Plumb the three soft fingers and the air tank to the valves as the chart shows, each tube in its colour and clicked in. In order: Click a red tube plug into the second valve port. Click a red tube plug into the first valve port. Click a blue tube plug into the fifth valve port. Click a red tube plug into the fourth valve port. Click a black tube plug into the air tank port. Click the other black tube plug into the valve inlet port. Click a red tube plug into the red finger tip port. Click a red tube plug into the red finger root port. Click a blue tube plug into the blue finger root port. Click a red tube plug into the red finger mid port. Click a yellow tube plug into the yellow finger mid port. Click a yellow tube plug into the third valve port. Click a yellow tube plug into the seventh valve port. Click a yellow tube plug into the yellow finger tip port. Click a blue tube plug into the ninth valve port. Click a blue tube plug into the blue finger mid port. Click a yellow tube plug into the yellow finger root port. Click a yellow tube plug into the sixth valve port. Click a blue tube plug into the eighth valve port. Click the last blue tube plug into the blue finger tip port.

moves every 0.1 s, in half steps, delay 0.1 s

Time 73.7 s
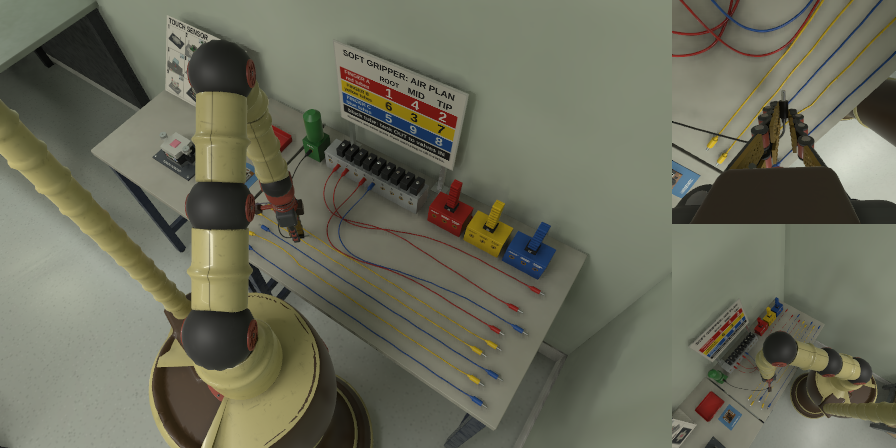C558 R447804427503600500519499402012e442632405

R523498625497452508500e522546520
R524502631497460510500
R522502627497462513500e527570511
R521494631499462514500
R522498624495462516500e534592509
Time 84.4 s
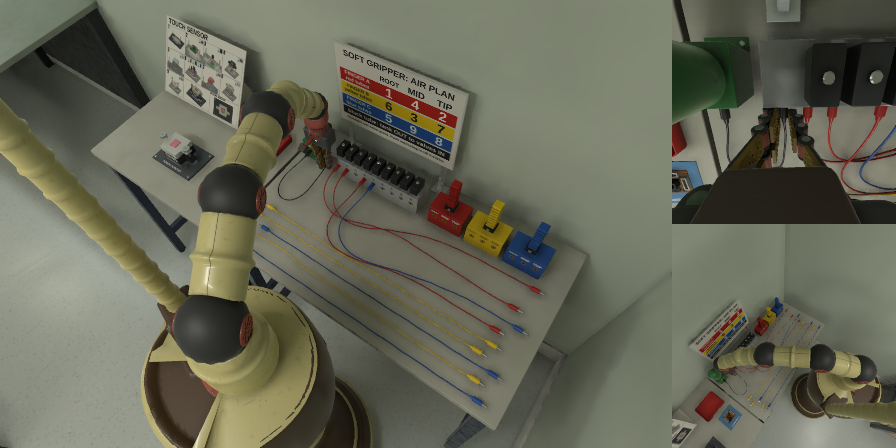C558 R469812500503600503581500442012e452673419

R498494496
hold
hold
hold
R498494496500500500515
hold
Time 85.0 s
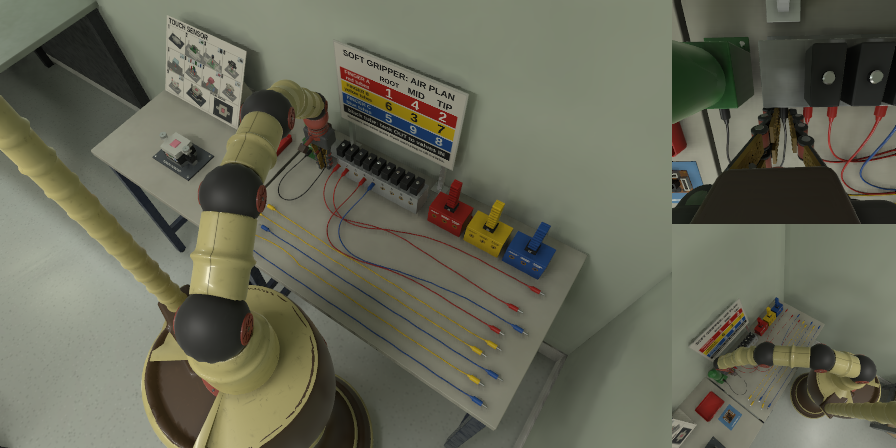C558 R469812500503600504581500442012e452672419

hold
hold
hold
hold
hold
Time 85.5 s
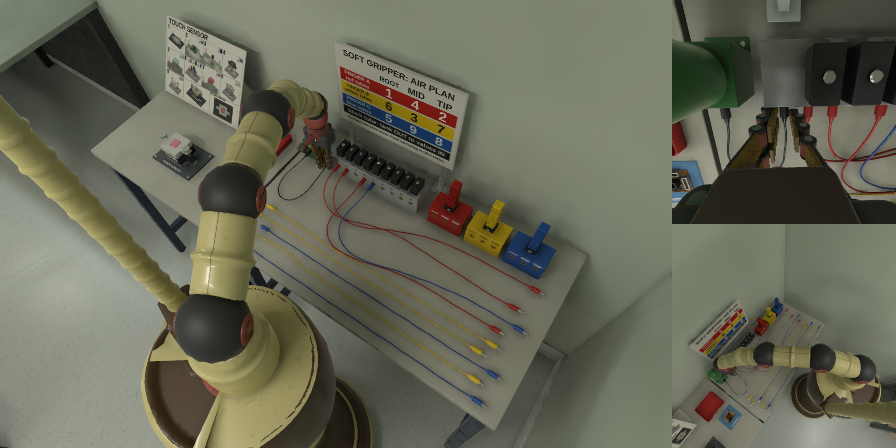C558 R468812500503600503581500442020e452672419

hold
R501492496
R499478494
R500462484500502500500
R503450461500508500500
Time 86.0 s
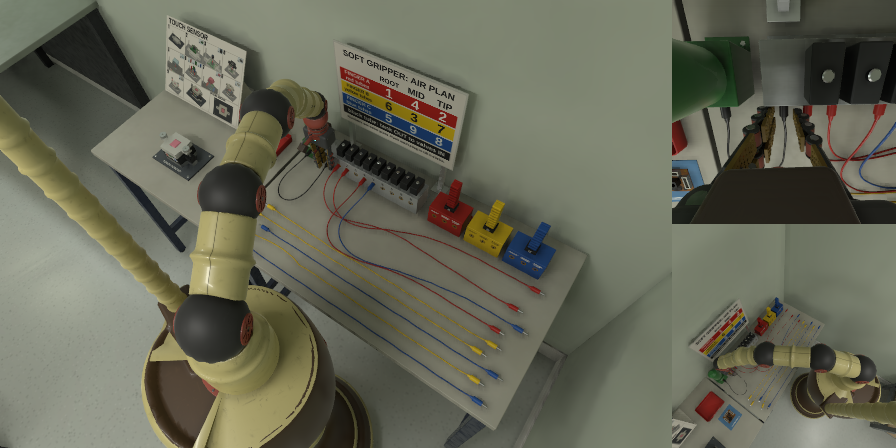C558 R468811500503600503581500442027e452671418

R516454431500516500500
R540468407500524500500
R566484394499530502500
R591492398499534502500
R603496408497534500500
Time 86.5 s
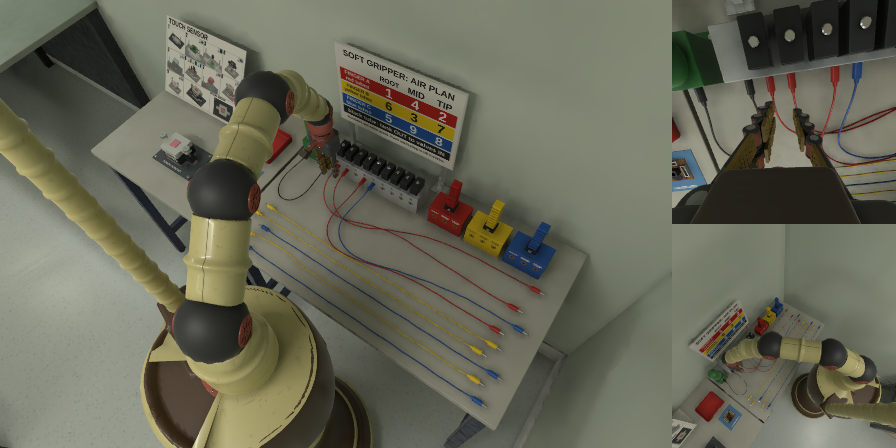C558 R476802482503600504571500430027e456654411

R608498415497534500500
R607498416497532500500
R610496416498532499500
R610496416498532499500
R610496416500534500500
